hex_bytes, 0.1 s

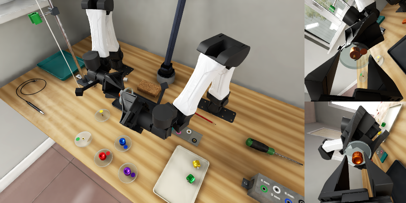R -117 440 402, 84 -1 -54, -22 91 -35, 40. L -94 446 393, -85 1 53, 22 91 34, 69. Camera 634, 0 77 64, 100 1 0

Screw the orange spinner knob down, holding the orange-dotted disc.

8008008008038018177F27FF8058018007FF81837E
